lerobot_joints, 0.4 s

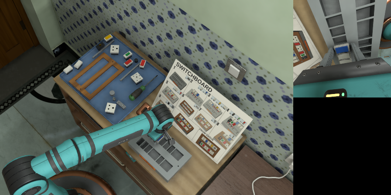R joints 25 -7 113 0 74 -105, 531 -214 55, 0 1 -100, -99 16 0, 56. Camera 33 -493 1500, 39 27 -88, 58 -82 0
{"j1.pos": 24.6, "j2.pos": -6.8, "j3.pos": 112.5, "j4.pos": 0.3, "j5.pos": 74.2, "j6.pos": -105.3, "grip.pos": 51}

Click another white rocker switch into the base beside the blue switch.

{"j1.pos": 23.7, "j2.pos": -7.3, "j3.pos": 110.9, "j4.pos": 0.3, "j5.pos": 76.4, "j6.pos": -104.4, "grip.pos": 51}
